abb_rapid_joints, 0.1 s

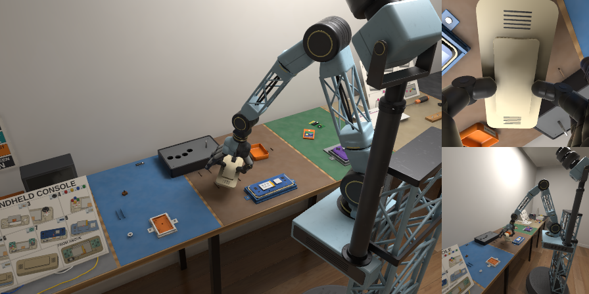R joints -13 18 1 129 -1 17 -21, 604 135 107, 27 6 -96, 77 59 25, 43, tips 0 -36 158, 30 94 176, 0 31 160, -30 95 177. Torso joints 487. Base. Camera -438 1036 1115, 65 -53 -55, -65 -76 -3
MoveAbsJ [-13.4,18.2,0.6,128.8,-1.2,17.1,-21.3], vmax, fine, tool0;
g_MoveTo 43.1;
Set_thumb [0.0,-35.7,157.9];
Set_index [30.3,94.4,176.3];
Set_middle [0.0,30.7,159.9];
Set_ring [-30.3,94.6,176.5];
Set_torso [487.0];
Set_base [0.0,0.0,0.0];

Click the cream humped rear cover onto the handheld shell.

MoveAbsJ [-15.8,16.5,-5.4,130.6,2.6,21.0,-8.4], vmax, fine, tool0;
g_MoveTo 28.2;
Set_thumb [0.0,-32.7,156.5];
Set_index [30.3,94.5,176.3];
Set_middle [0.0,25.7,158.3];
Set_ring [-30.3,94.7,176.5];
